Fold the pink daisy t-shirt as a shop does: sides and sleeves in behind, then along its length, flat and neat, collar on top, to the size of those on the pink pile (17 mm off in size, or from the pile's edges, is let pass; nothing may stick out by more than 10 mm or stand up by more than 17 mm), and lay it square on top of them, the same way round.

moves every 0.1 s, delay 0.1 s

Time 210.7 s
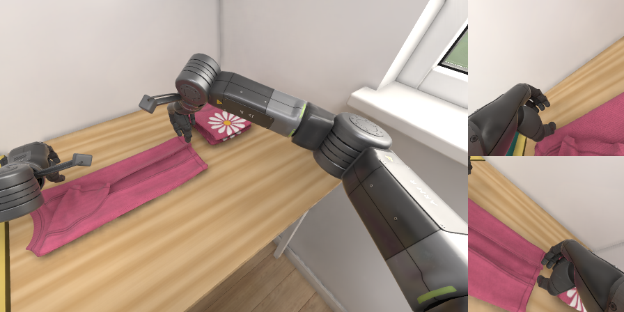C547 R467595359503600496440505580023t515528624i521566625m504566625r487566622l472568609e553560314 L391601330475591534555542428033t515477624i521430625m504429625r487429622l472427609e368546236

hold
hold
hold
hold
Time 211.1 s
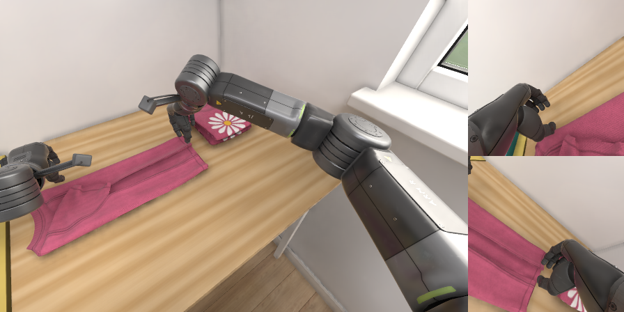C547 R467596359503600496440505580023t515528624i521566625m504566625r487566622l472568609e553560314 L391601330475591534555542428033t515477624i521430625m504429625r487429622l472427609e368546236

hold
Re497506499
Re494514498
Re491521496
Re490523495
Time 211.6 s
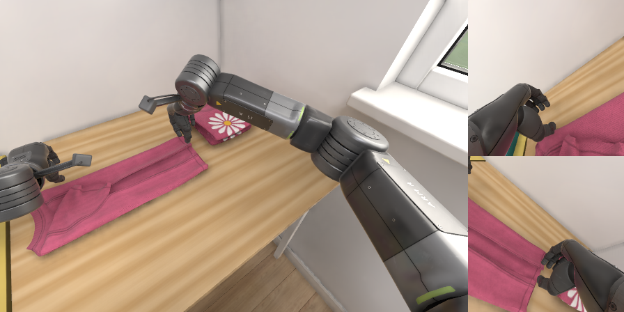C547 R467596359503600496440505580023t515528624i521566625m504566625r487566622l472568609e553562313 L391601330475591534555542428033t515477624i521430625m504429625r487429622l472427609e368546236

Re489521495
hold
hold
hold
